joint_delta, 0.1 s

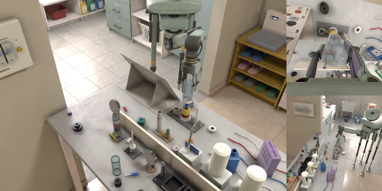R joints -27 124 100 44 62 101 -159, 872 30 1114, 12 1 -99, 62 78 8, 54. Torso joints 619. Base. Camera 1954 -187 1944, -77 -2 -64, -2 100 -1

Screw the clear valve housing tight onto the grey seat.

R524487511464506516515494 B500500500
